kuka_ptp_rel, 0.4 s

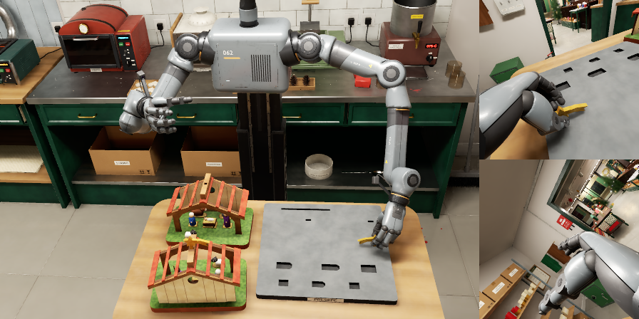R joints 27 31 0 99 -84 35 -138, 614 -105 603, 12 98 17, 98 -15 13, 96, tips 17 -13 122, 29 106 123, 6 107 125, -18 107 121. L joints 33 80 -88 77 38 18 75, 520 465 58, 6 -39 -92, -100 -5 -4, 23, tips 17 -27 124, 25 -66 125, 6 -66 124, -13 -40 67. Torso joints 870. Base. Camera 1660 284 1251, -78 -18 -60, -17 98 -7

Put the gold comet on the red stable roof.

L: PTP_REL {A1 -0.16, A2 0.00, A3 0.17, A4 0.10, A5 0.08, A6 -0.08, A7 -0.16}
L: GRIP(12.6)
L: SET_thumb({thumb_x -0.1, thumb_y -5.5, thumb_z 0.7})
L: SET_index({index_x 0.2, index_y 5.2, index_z 0.0})
L: SET_middle({middle_x 0.0, middle_y 4.2, middle_z 0.0})
